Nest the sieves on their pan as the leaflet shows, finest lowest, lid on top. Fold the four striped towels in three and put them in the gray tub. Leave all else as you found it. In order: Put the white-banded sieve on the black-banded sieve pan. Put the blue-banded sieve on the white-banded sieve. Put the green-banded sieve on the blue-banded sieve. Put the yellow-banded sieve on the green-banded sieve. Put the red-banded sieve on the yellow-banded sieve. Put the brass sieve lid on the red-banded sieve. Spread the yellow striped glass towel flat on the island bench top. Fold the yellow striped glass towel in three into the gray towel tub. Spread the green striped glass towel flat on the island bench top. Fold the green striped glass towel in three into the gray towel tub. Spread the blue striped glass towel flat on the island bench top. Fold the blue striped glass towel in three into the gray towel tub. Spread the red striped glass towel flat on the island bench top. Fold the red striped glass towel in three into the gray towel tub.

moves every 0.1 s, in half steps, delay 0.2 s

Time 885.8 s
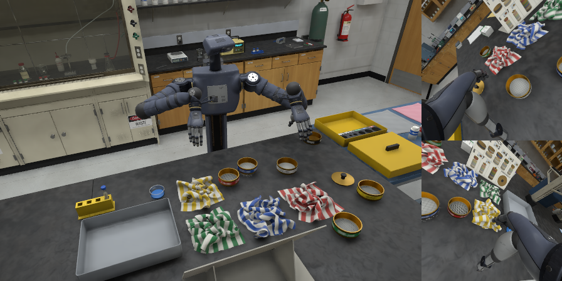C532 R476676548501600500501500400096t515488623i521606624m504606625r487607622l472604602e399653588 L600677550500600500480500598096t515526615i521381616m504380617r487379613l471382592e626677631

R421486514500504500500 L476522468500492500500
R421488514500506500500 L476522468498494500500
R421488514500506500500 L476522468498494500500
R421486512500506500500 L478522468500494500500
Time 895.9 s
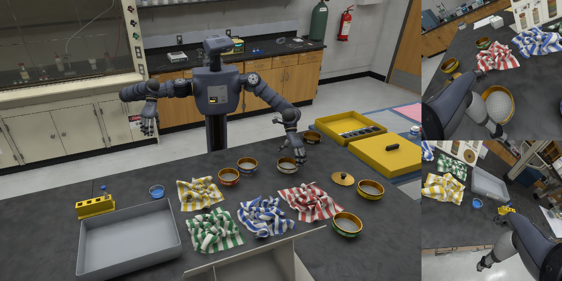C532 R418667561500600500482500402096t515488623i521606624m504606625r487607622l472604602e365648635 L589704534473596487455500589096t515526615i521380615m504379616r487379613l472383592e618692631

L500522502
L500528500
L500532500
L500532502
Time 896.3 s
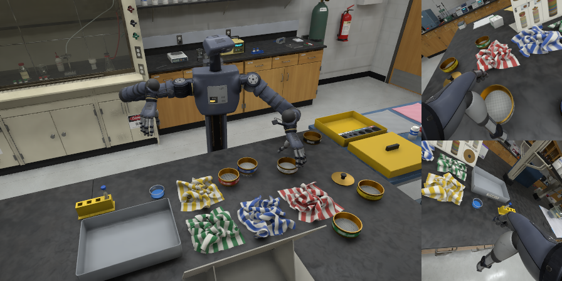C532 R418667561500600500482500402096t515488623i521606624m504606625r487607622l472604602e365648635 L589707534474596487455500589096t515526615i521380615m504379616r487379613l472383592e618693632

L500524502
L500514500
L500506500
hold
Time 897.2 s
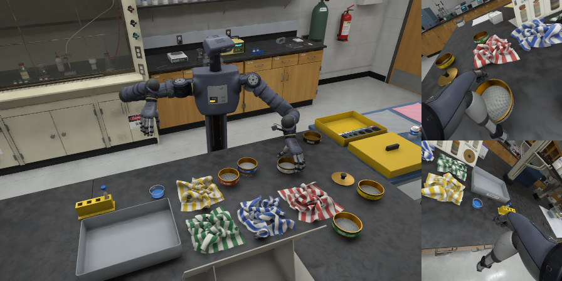C532 R418667561500600500482500402096t515488623i521606624m504606625r487607622l472604602e365648635 L589714534474596487455500589096t515526615i521380616m504380617r487379613l472383593e618695634

Lt500492504i500516505m500513504r500513504l500510507
Lt500490503i500501500m500512501r500512502l500510506
Lt500497501i500497499m500510501r500510501
Lt500492503i500507502m500502501r500506500
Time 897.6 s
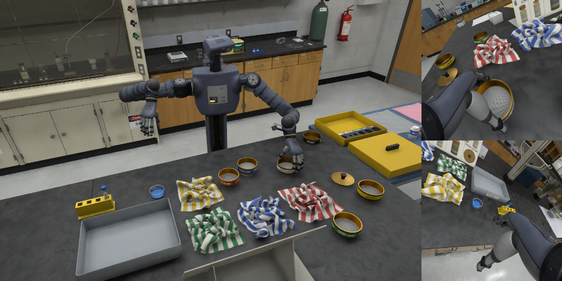C532 R418667561500600500482500402096t515488623i521606624m504606625r487607622l472604602e365648635 L589714534474595487455500589096t515516622i521396624m504396625r488395621l472397603e618695634

Lt500479505i499516504m500506501r500504500
Lt500464505i499523504m500510501r500504501
Lt501458504i499522503m500512500r500506501
hold
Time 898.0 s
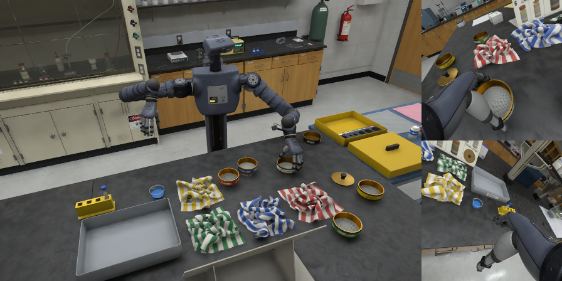C532 R418667561500600500482500402096t515488623i521606624m504606625r487607622l472604602e365648635 L589714534474595487455500589096t515514622i521397625m504397625r487402621l472403606e618695635

Lm501513501
Lt500461504r501506501
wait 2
L500498500
L500494500
L500484500
L500474500t499461504r501505501
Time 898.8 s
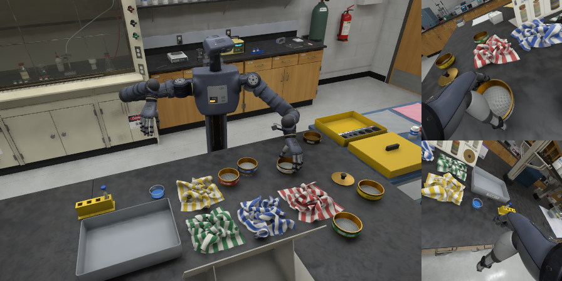C532 R418667561500600500482500402096t515488623i521606624m504606625r487607622l472604602e365648635 L589714534474596487455500589096t515513623i521397624m504397625r487402622l472403606e618695634

L500472500
L500474500
L500480500
L500486500
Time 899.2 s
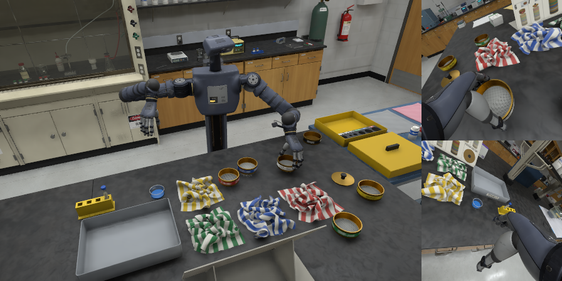C532 R418667561500600500482500402096t515488623i521606624m504606625r487607622l472604602e365648635 L589709534473596487455500589096t515512623i521397624m504397625r487402622l472403606e618694633

hold
hold
hold
L502490500
L504478502
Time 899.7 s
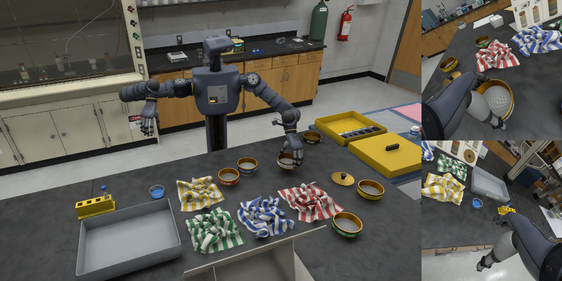C532 R418667561500600500482500402096t515488623i521606624m504606625r487607622l472604602e365648635 L589707534473595487455500589096t515512623i521397624m504397625r487401622l472403606e618693632

L509466513
L518462525500496498500
L531474540500492498500
L536490551500492500500
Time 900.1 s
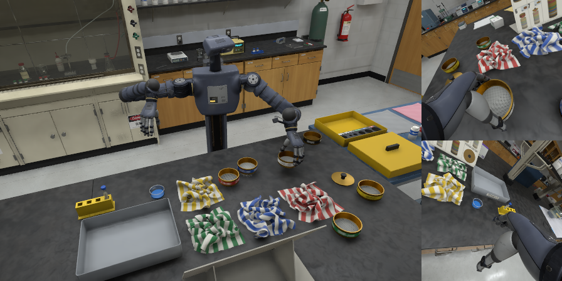C532 R418667561500600500482500402096t515488623i521606624m504606625r487607622l472604602e365648635 L590703535473596487455500589096t515512623i521397624m504397625r487401622l472403606e619691632

L540496553500492500500e536480561
L542498553500492500500
L540500553502492500500
L540500553502492500500
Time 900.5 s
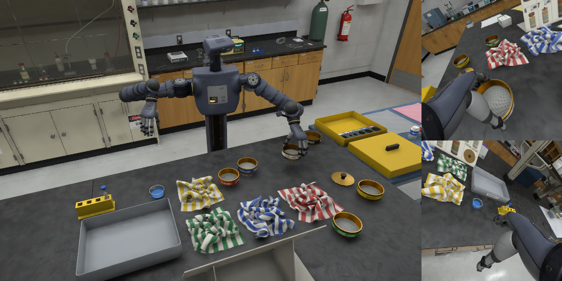C532 R418667561500600500482500402096t515488623i521606624m504606625r487607622l472604602e365648635 L598699545475596485449500586096t515512623i521397624m504397625r487401622l472403606e626688642

L542500553500490498500
L542500553500490498500
L540500553502492500500t500462504
L538498553502492500500e513468563
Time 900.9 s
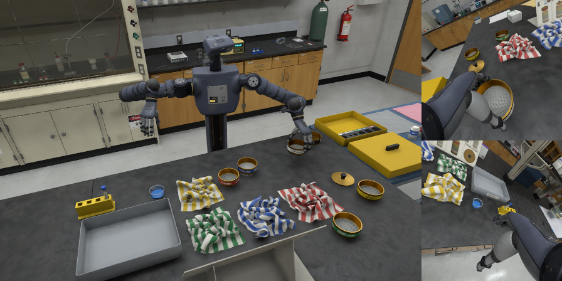C532 R418667561500600500482500402096t515488623i521606624m504606625r487607622l472604602e365648635 L607700557477596483443501582096t515512623i521397624m504397625r487401622l472403606e633681657

L538498551502492500500e502494558
L538500551502492500500e490520553
L540500553500492498500e480538551
L542500553500490498500
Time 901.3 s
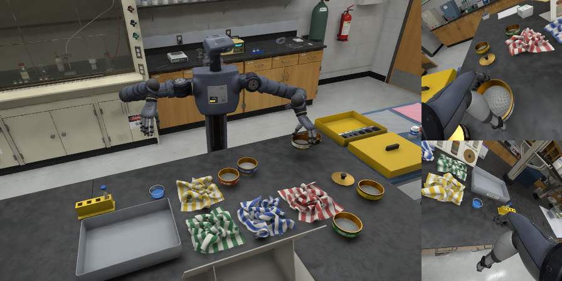C532 R418667561500600500482500402096t515488623i521606624m504606625r487607622l472604602e365648635 L615699567478596482439500579096t515512623i521397624m504397625r487402622l472403606e635676671

L542500553502490500500
L542500553502492500500
L540500553502492498500
L540500553502490498500
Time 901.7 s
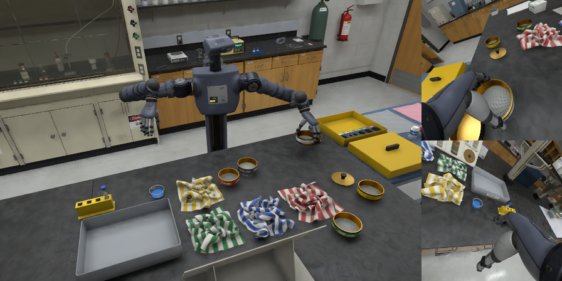C532 R418667561500600500482500402096t515488623i521606624m504606625r487607622l472604602e365648635 L625699580479596481433500574096t515512623i521397624m504397625r487402622l472403606e630685681

L540500553502490498500
L540500551500492500500
L539504549500492500500
L535508547502492498500
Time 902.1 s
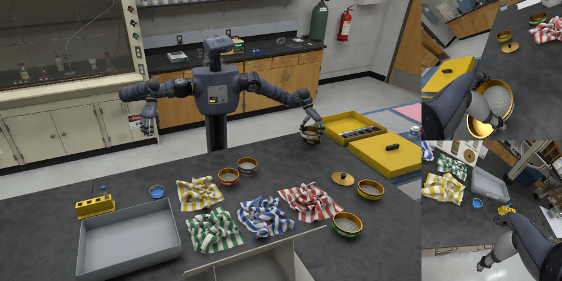C532 R418667561500600500482500402096t515488623i521606624m504606625r487607622l472604602e365648635 L635700592482596480428500569096t515512623i521397624m504397625r487402622l472403606e624692690

L526510534
L515510519500498500500
L506508506500498500500
hold
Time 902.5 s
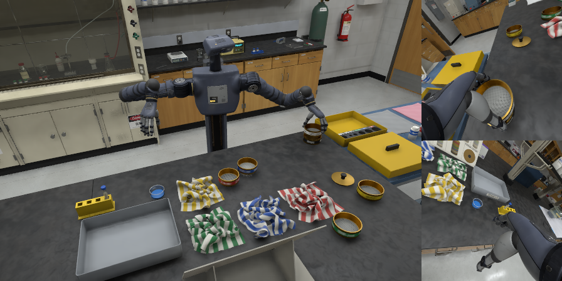C532 R418667561500600500482500402096t515488623i521606624m504606625r487607622l472604602e365648635 L642701601483596480424501565096t515512623i521397624m504397625r487402622l472403606e619696695

hold
hold
L500500500
L498504500
L498510502502500502500t500463504r501505501
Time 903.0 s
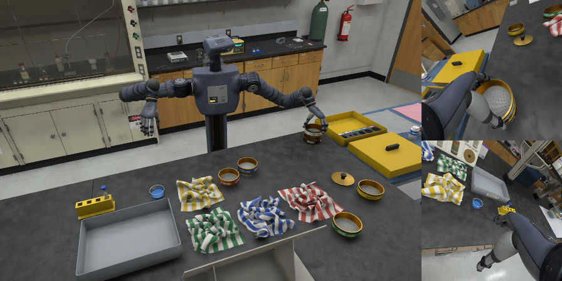C532 R418667561500600500482500402096t515488623i521606624m504606625r487607622l472604602e365648635 L643702602483596480424501565096t515512623i521397624m504397625r487402622l472403606e618697696

L498512502
L498510500
L498506500
hold
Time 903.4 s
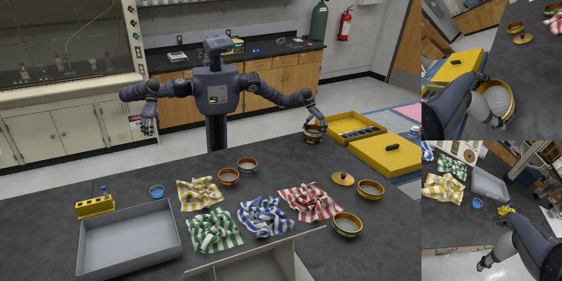C532 R418667561500600500482500402096t515488623i521606624m504606625r487607622l472604602e365648635 L643704602482596480424499565096t515512623i521397624m504397625r487401622l472403606e617697697

hold
hold
L500500500
L500502500
L500504500
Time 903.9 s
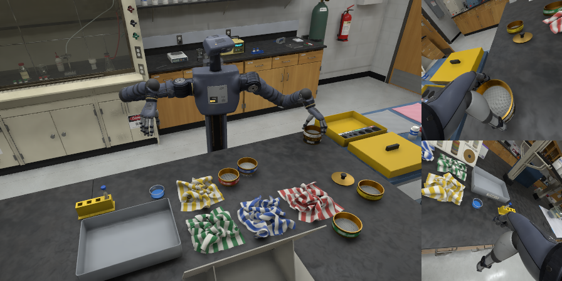C532 R418667561500600500482500402096t515488623i521606624m504606625r487607622l472604602e365648635 L642705602482596480424499565096t515512623i521397624m504397625r487401622l472403606e617698697

L500506500
L500508500
L500508500
L500508500e500496506
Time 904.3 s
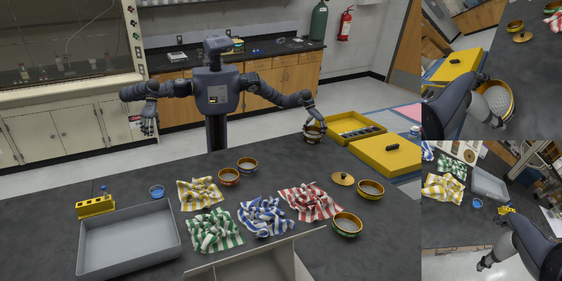C532 R418667561500600500482500402096t515488623i521606624m504606625r487607622l472604602e365648635 L642706602483596480424499565096t515512623i521397624m504397625r487401622l472403606e616698697

L500506500
L500504502
L500506500
L500506500
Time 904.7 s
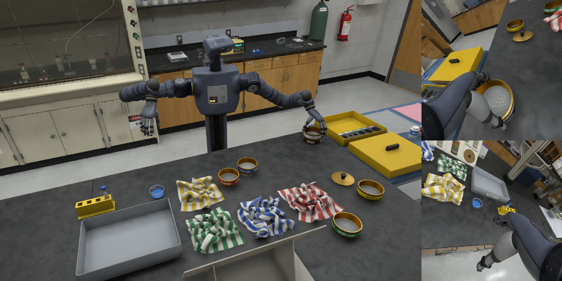C532 R418667561500600500482500402096t515488623i521606624m504606625r487607622l472604602e365648635 L643708602483596480424500565096t515512623i521397624m504397625r488401622l472403606e616698698

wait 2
L500502500
L500498500
L500496500
L500492500
hold
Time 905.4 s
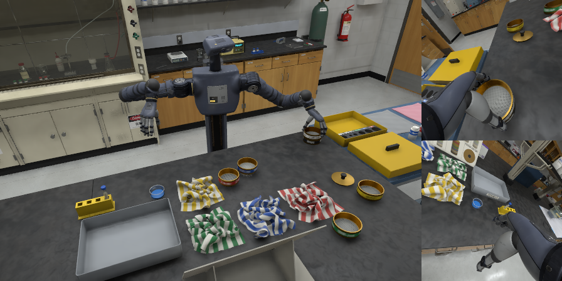C532 R418667561500600500482500402096t515488623i521606624m504606625r487607622l472604602e365648635 L643708602483596480424499565096t515512623i522397624m504397625r488401622l472403606e616698698

Lt501464504i498521503m500514501
hold
hold
L500502500
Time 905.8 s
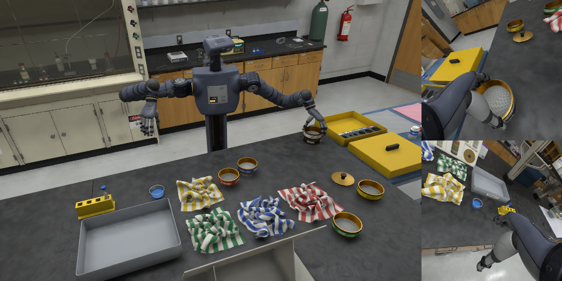C532 R418667561500600500482500402096t515488623i521606624m504606625r487607622l472604602e365648635 L643707602482596480424499565096t515512623i521397624m504397625r488401622l472403606e617698698

L500506502
L500510502
L500510500
L500510500
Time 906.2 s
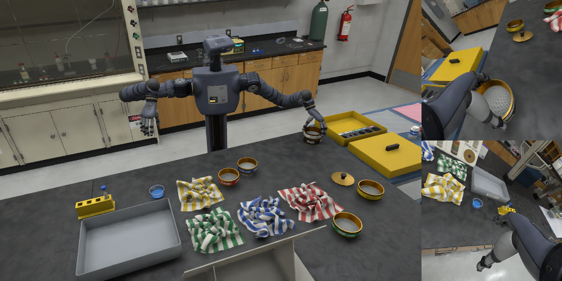C532 R418667561500600500482500402096t515488623i521606624m504606625r487607622l472604602e365648635 L643707602482596480424499565096t515513623i521397624m504397626r487402622l472403606e616698698

L500512500t499464504
L500514500
L500516500
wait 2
L500512500
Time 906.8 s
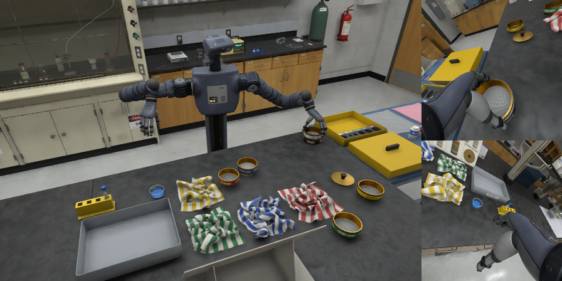C532 R418667561500600500482500402096t515488623i521606624m504606625r487607622l472604602e365648635 L643708602483596480424500565096t515513623i521397624m504397626r487402622l472403606e616698698

L500506500t498464504r502505500
L500502500
L500500500
L500496500
L500494500
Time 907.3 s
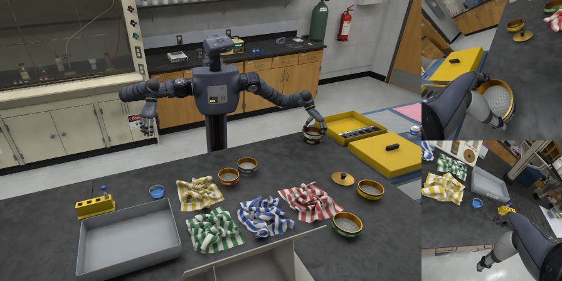C532 R418667561500600500482500402096t515488623i521606624m504606625r487607622l472604602e365648635 L643708602483597480424500565096t515513623i521397624m504397626r488402622l472403606e616698698

L500494500
hold
hold
hold
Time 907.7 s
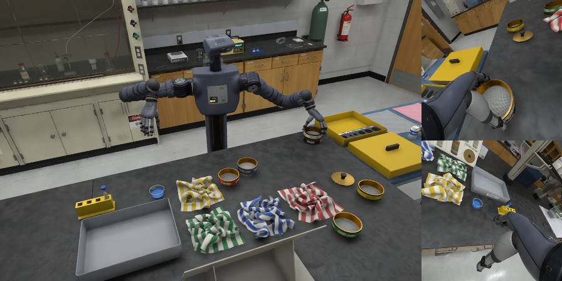C532 R418667561500600500482500402096t515488623i521606624m504606625r487607622l472604602e365648635 L643707602482596480424499565096t514512623i521397624m504397626r488402622l472403606e616698697

L500502500
L500504500
L500504500
L500504500t499465504i500521503r501506501
hold
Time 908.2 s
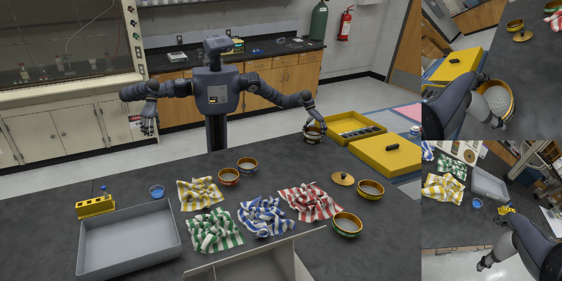C532 R418667561500600500482500402096t515488623i521606624m504606625r487607622l472604602e365648635 L643707602482596480424499565096t514512623i521397624m504397626r488402622l472403606e616698698

hold
Lt499483504i499510503m500507501r500503500
Lt500499500i499500500m499500500r500500499
Lt500501500i499499500m500499500r500498500l500499499
Lt500502500i500498500m500497500r500497500l500497499
Lt500502499i500498500m500496499l500496498
Lt500504498i500494497m500492496r500490498l500491495
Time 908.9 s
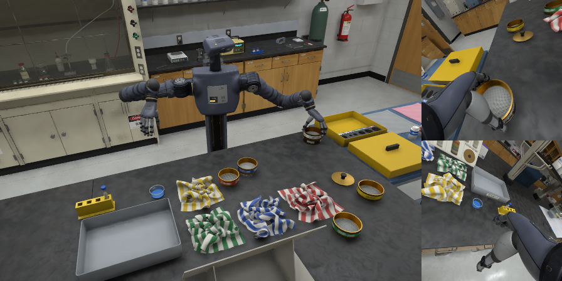C532 R418667561500600500482500402096t515488623i521606624m504606625r487607622l472604602e365648635 L643708602483596480424500565096t514515622i521395624m504396626r487401621l472403606e616698698

Lt501512493i499487491m500485490r500487495l501487491
Lt503513491i499485490m500489493r500488495
Lt499507495i500488491r500490494l500491494
Lt499500500i500499499l499495496
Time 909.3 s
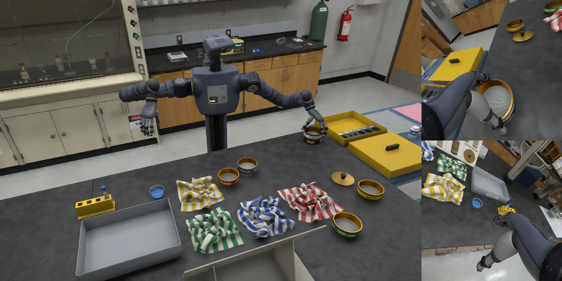C532 R418667561500600500482500402096t515488623i521606624m504606625r487607622l472604602e365648635 L643708602483596480424499565096t514521619i521388621m504387621r487391620l472394601e616698698

Lt497496502
Lt501497501i500504503
L500500500i500502501r500499500
hold
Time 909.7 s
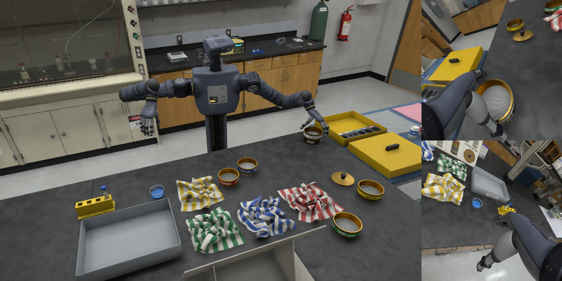C532 R418667561500600500482500402096t515488623i521606624m504606625r487607622l472604602e365648635 L643708602482596480424499565096t514527615i521378615m504381617r487382614l472386595e616698698

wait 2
L500488500t500502499i500499499m500498499r500499499l500496496
L498472500
L492450495
L485436491500504500500l499497497
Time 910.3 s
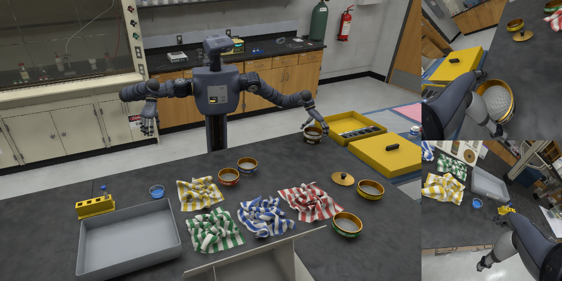C532 R418667561500600500482500402096t515488623i521606624m504606625r487607622l472604602e365648635 L643707602482596480424499565096t515525616i521381616m504381617r487380614l472386595e616698697

L462448477500508500500
L441472462500512500500
L429490455500514502500e528472474
L427498455500514502500
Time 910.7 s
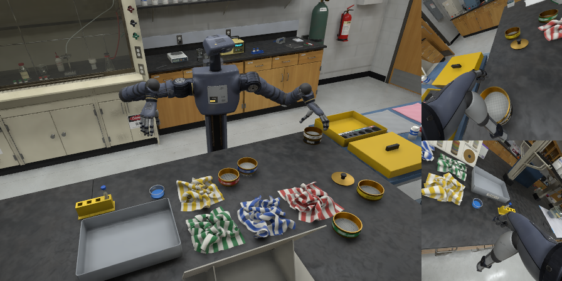C532 R418667561500600500482500402096t515488623i521606624m504606625r487607622l472604602e365648635 L640697601482596480425500566096t515527615i521381615m504379616r487379613l473386595e622693693

L427500455500514500500
L427500455498514500500
L427500455498514502500
L425500454500514502500
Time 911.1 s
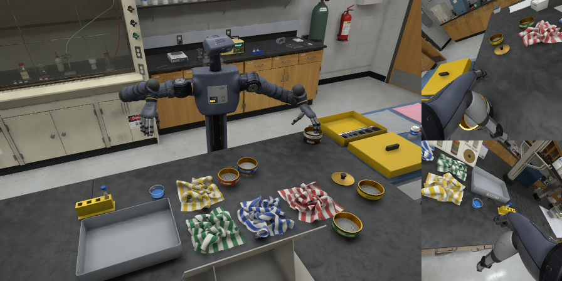C532 R418667561500600500482500402096t515488623i521606624m504606625r487607622l472604602e365648635 L622694590480596483433499575096t515527615i521381615m504379616r487379613l472386595e628687686

L425500452500514502500e538422453
L429500455498514502500e536402452
L444500466498512502500e527394462
L460500475498508502500e518362469
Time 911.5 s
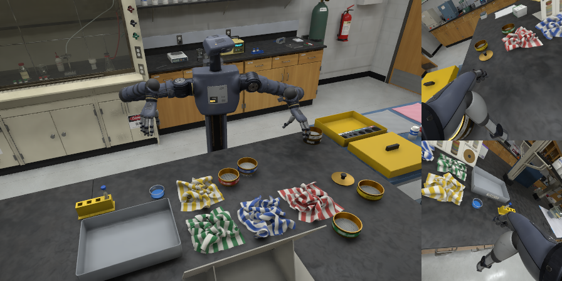C532 R418667561500600500482500402096t515488623i521606624m504606625r487607622l472604602e365648635 L605695579478596485442499581096t515527615i521381615m504379616r487379613l472386595e636674676

L469500480498506502500e501318464
L469500480500506502500e485334455
L456498471500508502500
L437500459498512502500
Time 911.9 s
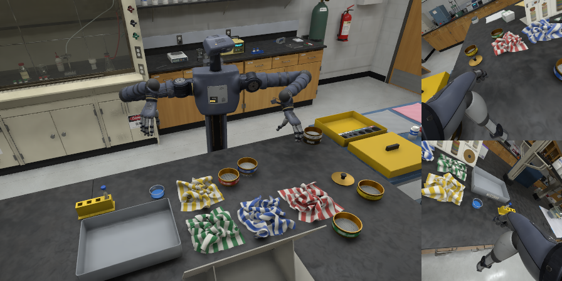C532 R418667561500600500482500402096t515488623i521606624m504606625r487607622l472604602e365648635 L595695573476596486448499585096t515527615i521381615m504379616r487379613l472385595e640641668

L427500453498514502500
L425500452498514502500
L425500452498514500500
L425500454498514500500
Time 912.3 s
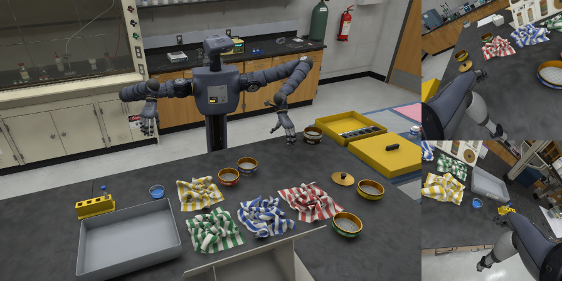C532 R418667561500600500482500402096t515488623i521606624m504606625r487607622l472604602e365648635 L585695567475596488454499589096t515527615i521381615m504379616r487379613l472385594e633619651

L425498454500514502500
L427498453500514502500
L427500453498514502500
L427500455498514502500
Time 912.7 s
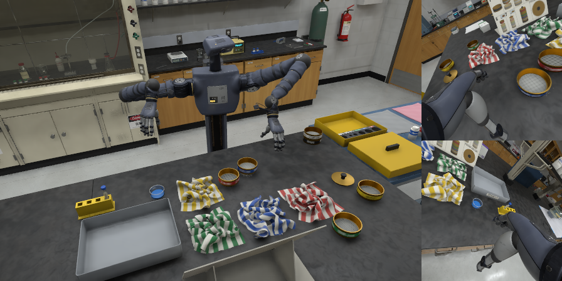C532 R418667561500600500482500402096t515488623i521606624m504606625r487607622l472604602e365648635 L566695556473596491465499594096t515527615i521381615m504379616r487379613l472385594e622611632

L427500455498514502500e460512441
L427502455498514500500e464522443
L437516459498512500500e462524445
L446532466498510502500e474540450
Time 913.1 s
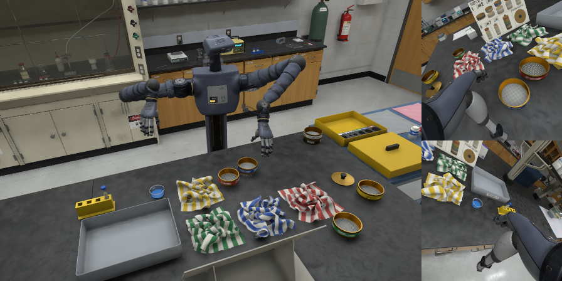C532 R418667561500600500482500402096t515488623i521606624m504606625r487607622l472604602e365648635 L549695545472596493475499597096t515527615i521381615m504379616r487379613l472385594e611610618

L464538477500508502500e489550461
L487534489e500542478
L498522498
hold
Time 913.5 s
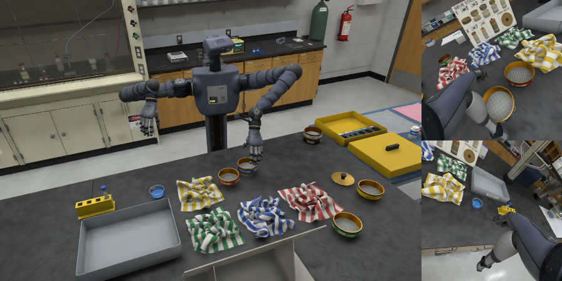C532 R418667561500600500482500402096t515488623i521606624m504606625r487607622l472604602e365648635 L537701538471596496483499599096t515527615i521381615m504379616r487379613l472385594e605618607

hold
hold
hold
R500506500 L500506500
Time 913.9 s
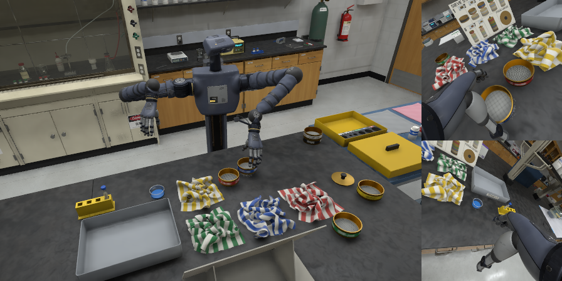C532 R418667561500600500482500402096t515488623i521606624m504606625r487607622l472604602e365648635 L537704538471596496483500599096t515527615i521381615m504379616r487379613l472385594e605621606

R500520500e500520500 L500520500e500520500
R500534500e500538496 L500536500e500538500
R500540500e500544496 L500542500e502544502
R500538500e500540498 L500536500e502538502
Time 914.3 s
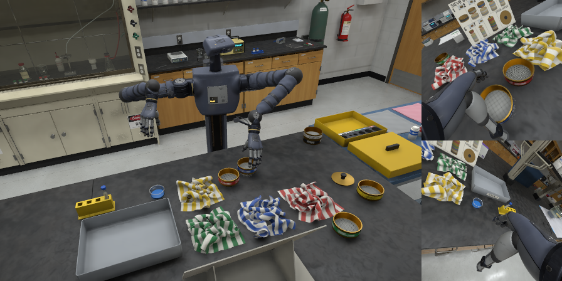C532 R418669561500600500482500402096t515488623i521606624m504606625r487607622l472604602e365650635 L537706538471596495483500599096t515527615i521381615m504379616r487379613l472385594e605623605

R500526500e500530498 L500526500e500526502
hold
hold
hold
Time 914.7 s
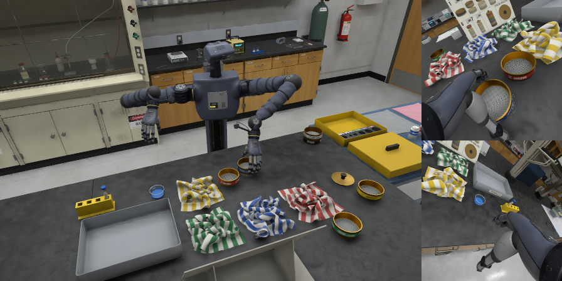C532 R418677561500600500482500402096t515488623i521606624m504606625r487607622l472604602e365658635 L537714538471596496483499599096t515527615i521381615m504379616r487379613l472385594e605631606

hold
Lt500498501i500501501m500502501r500502501l499502502
Lt500491505i500509506m500510506r500511507l500509507
Lt500488507i500511508m500512508r500512508l500511508
Lt500489506i500512507m500512507r500512507l500511507
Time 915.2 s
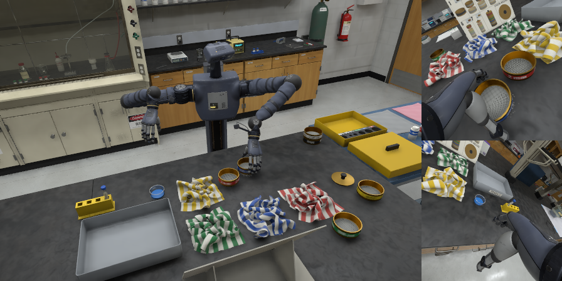C532 R418677561500600500482500402096t515488623i521606624m504606625r487607622l472604602e365658635 L537714538471596495483500599096t515526615i521381616m504380617r487380613l472386595e605631606

Li500514505m500512504r500513503l500511506
Lt500491503i500502501m500512502r500513501
Lt500499501m500511501r500510500l500504502
Lt500490503i500503501m500501500r500499500l500497499
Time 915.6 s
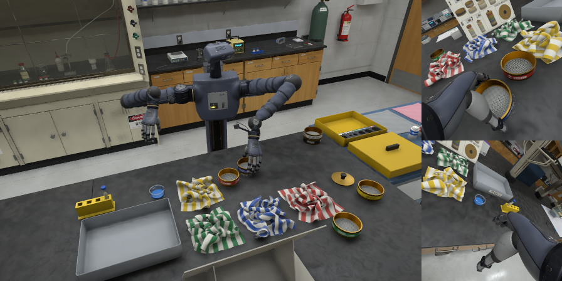C532 R418677561500600500482500402096t515488623i521606624m504606625r487607622l472604602e365658635 L537714538471596495483500599096t515515622i521393623m504394625r487395622l472399604e605631606

Lt500475505i499514504m500504501r500497500
Lt500460505i499520505m501507501
Lt500461504i499519504m501510501r500505501
Lt500460503i499524505m501516500l500502501
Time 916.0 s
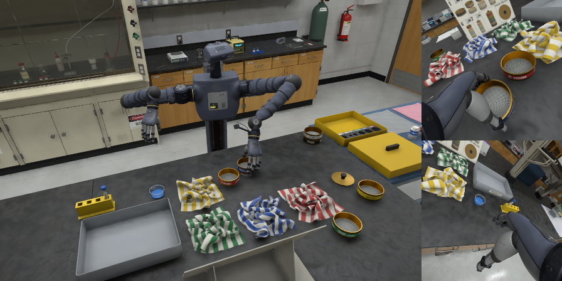C532 R418677561500600500482500402096t515488623i521606624m504606625r487607622l472604602e365658635 L537714538471596495483500599096t516514622i521394624m504397625r487400622l472400605e605631606

L502502498500500500500t499462503m501517500l500503501
Lr501505501
hold
hold
L502496500
